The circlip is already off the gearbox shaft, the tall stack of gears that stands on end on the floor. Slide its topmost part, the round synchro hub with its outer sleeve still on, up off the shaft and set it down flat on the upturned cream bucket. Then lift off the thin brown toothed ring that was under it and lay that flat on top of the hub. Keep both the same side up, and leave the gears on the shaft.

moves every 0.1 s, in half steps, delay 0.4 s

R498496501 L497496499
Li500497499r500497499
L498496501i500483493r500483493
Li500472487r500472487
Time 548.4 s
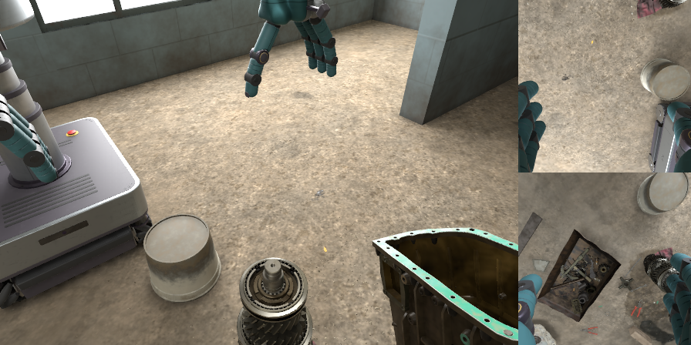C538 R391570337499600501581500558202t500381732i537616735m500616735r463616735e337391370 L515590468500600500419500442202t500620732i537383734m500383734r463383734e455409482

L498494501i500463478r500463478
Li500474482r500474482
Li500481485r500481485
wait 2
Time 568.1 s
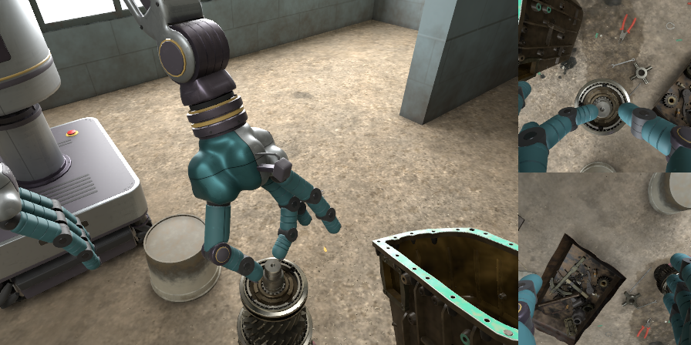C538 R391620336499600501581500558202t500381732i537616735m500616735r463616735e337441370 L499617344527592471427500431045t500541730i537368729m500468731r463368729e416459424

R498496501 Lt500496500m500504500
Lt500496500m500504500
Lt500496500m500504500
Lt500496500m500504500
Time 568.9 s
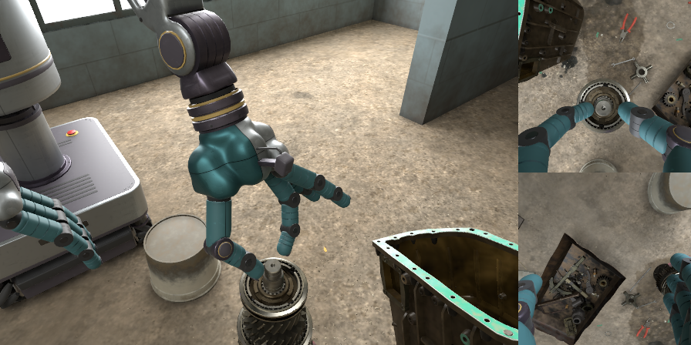C538 R391620337499600501581500558202t500381732i537616735m500616735r463616735e337441370 L499617344527592472427500431037t500536731i537336707m500471734r463336707e416459424

Lm500504500
Lt500496500m500504500
Lm500504500
Lt500496500m500504500
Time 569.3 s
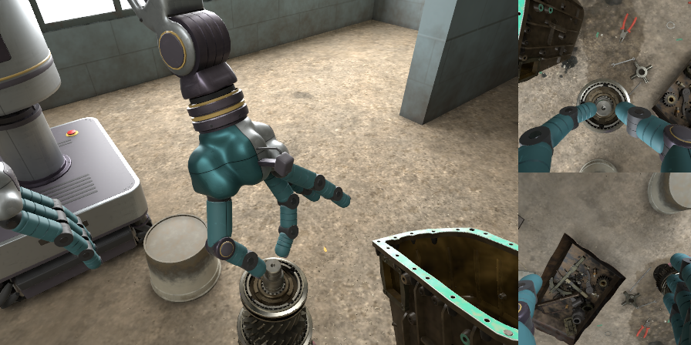C538 R391620337499600501581500558202t500381732i537616735m500616735r463616735e337441370 L499617344527592472427500431027t500531731i537336707m500476734r463336707e416459424

Lm500504500
Lt500497500m500504500
Lt500497500m500504500
Lt500497500m500504500
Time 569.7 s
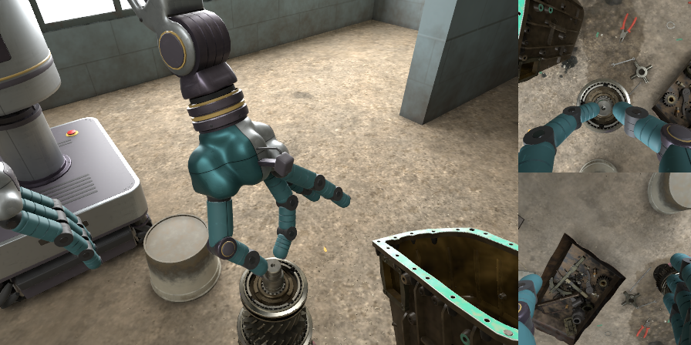C538 R391620337499600501581500558202t500381732i537616735m500616735r463616735e337441370 L499617344527592472427500431019t500527731i537336707m500481734r463336707e416459424

Lt500497500m500504500
Lt500497500m500505500
Lt500497501
Lt500497501
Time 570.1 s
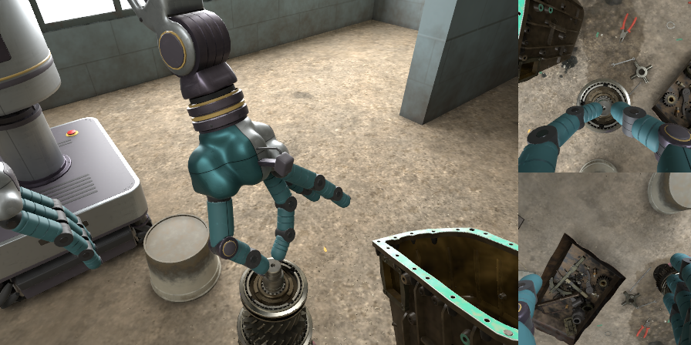C538 R391620337499600501581500558202t500381732i537616735m500616735r463616735e337441370 L499617344527592472427500431010t500524731i537336707m500485734r463336707e416459424

Lt500496500
L498496501t500503500m500489500
L498498501t500509500m500483500
L499500503t500515500m500480500
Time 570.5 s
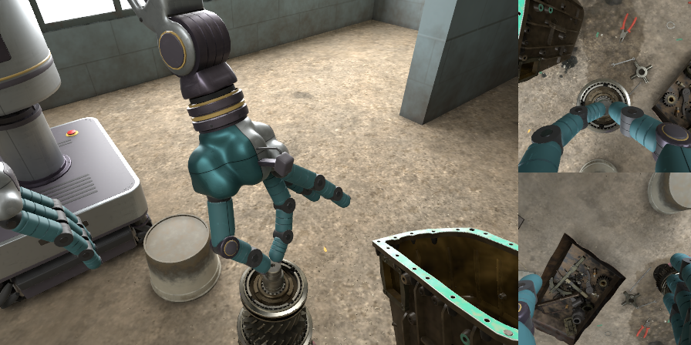C538 R391620337499600501581500558202t500381732i537616735m500616735r463616735e337441370 L499617344527592472427500431002t500521732i537336707m500490734r463336707e416459424

L499502503t500518500m500481500
L498502501t500519500m500482500
L498500501t500519500m500482500
L498500501t500519500m500482500
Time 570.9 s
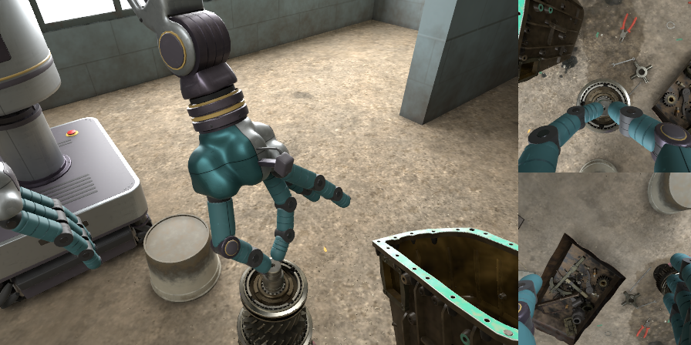C538 R391620337499600501581500558202t500381732i537616735m500616735r463616735e337441370 L499617344527592472427500431017t500524732i537336707m500479734r463336707e416460424

L499500503t500519500m500482500
L498502501t500519500m500482500
L498500501t500519500m500482500
L498500501t500519500m500482500
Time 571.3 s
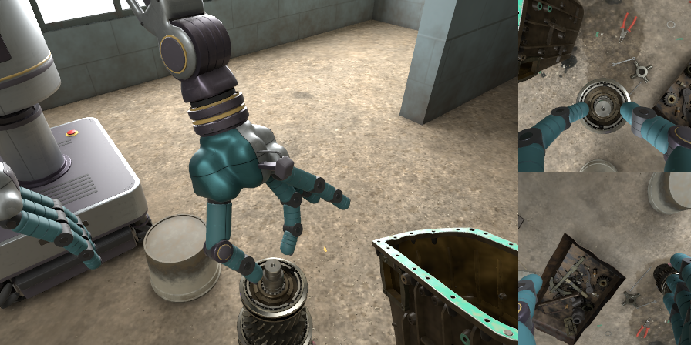C538 R391620337499600501581500558202t500381732i537616735m500616735r463616735e337441370 L499618344527592472427500431062t500546732i537336707m500456734r463336707e416461424

L499500503t500519500m500482500
L499500503t500514500m500487500
L498500501
L497500499m500497500
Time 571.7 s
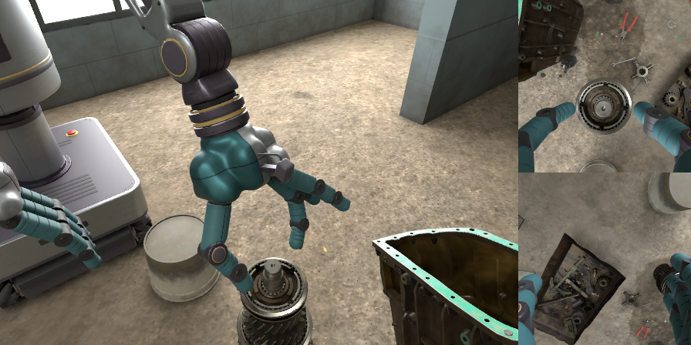C538 R391620337499600501581500558202t500381732i537616735m500616735r463616735e337441370 L499620344527592472427500431107t500569732i537336707m500433734r463336707e416462424

L498500501
L498500501
L499502503
L498502501
